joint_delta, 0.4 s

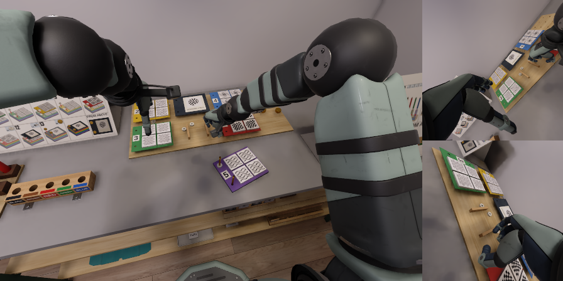R joints 133 2 7 99 -7 1 -21, 583 -119 859, 2 1 -100, 91 42 2, 19, tips 14 18 91, 14 62 92, 6 37 62, -8 34 55. L joints 158 13 53 110 53 -19 3, 476 61 1069, 0 0 -100, -100 0 0, 81, tips 13 10 103, 18 -89 104, 3 -89 105, -11 -90 102. Torso joints 645. Base. Camera 129 -16 1373, 62 -13 -77, -21 -98 0

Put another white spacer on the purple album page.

R366505497248459385466500t500500500i499500500m500500500r500500500 L501500500501500500500500 B500500500
